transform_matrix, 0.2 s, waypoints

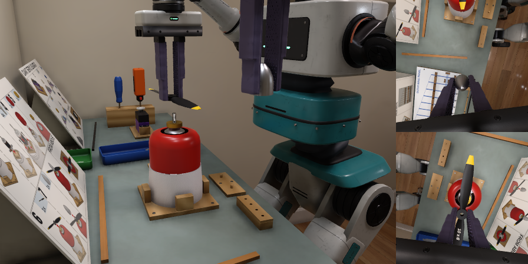R 447 21 236, -1 -1 -100, 100 2 -1, 23. L 442 319 297, 0 0 -100, -99 -17 0, 31. Base. Camera 723 672 360, -45 -85 -28, -89 46 0
right matrix: -0.024 1.000 -0.006 0.447 1.000 0.024 -0.007 0.021 -0.007 -0.006 -1.000 0.236; gripper: 0.023
left matrix: 0.170 -0.985 -0.002 0.442 -0.985 -0.170 0.002 0.319 -0.003 0.002 -1.000 0.297; gripper: 0.031
base: 0.000 0.000 0.000

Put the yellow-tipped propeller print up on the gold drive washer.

right matrix: 0.129 0.992 0.003 0.451 0.992 -0.129 0.001 0.044 0.002 0.003 -1.000 0.220; gripper: 0.000
left matrix: 0.159 -0.987 -0.005 0.442 -0.987 -0.159 -0.002 0.318 0.001 0.005 -1.000 0.297; gripper: 0.000
